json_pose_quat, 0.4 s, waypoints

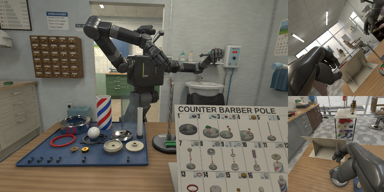R 458 -118 394, 37 52 -77, 83 -56 3, 28, tips 15 26 124, 24 68 125, 6 69 125, -10 40 66, -21 39 59. L 441 268 427, 48 -51 -71, -39 60 -70, 16, tips 15 -31 124, 21 -62 125, 4 -62 126, -12 -62 122, -28 -65 109. Base. Camera 1067 -584 397, -86 46 -22, 47 88 2
{"right": {"position": [0.458, -0.118, 0.394], "rotation": [0.149, -0.828, -0.446, -0.306], "gripper": 0.028, "thumb": [0.015, 0.026, 0.124], "index": [0.024, 0.068, 0.125], "middle": [0.006, 0.069, 0.125], "ring": [-0.010, 0.040, 0.066], "little": [-0.021, 0.039, 0.059]}, "left": {"position": [0.441, 0.268, 0.427], "rotation": [0.162, -0.286, 0.880, -0.343], "gripper": 0.016, "thumb": [0.015, -0.031, 0.124], "index": [0.021, -0.062, 0.125], "middle": [0.004, -0.062, 0.126], "ring": [-0.012, -0.062, 0.122], "little": [-0.028, -0.065, 0.109]}, "base": [0.000, 0.000, 0.000]}

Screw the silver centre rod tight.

{"right": {"position": [0.476, -0.162, 0.408], "rotation": [0.110, -0.740, -0.648, -0.140], "gripper": 0.031, "thumb": [0.015, 0.024, 0.124], "index": [0.024, 0.069, 0.125], "middle": [0.006, 0.069, 0.126], "ring": [-0.010, 0.040, 0.067], "little": [-0.021, 0.039, 0.060]}, "left": {"rotation": [0.161, -0.287, 0.880, -0.341], "thumb": [0.015, -0.031, 0.125], "index": [0.021, -0.062, 0.126], "middle": [0.004, -0.062, 0.125]}, "base": [0.000, -0.001, 0.000]}
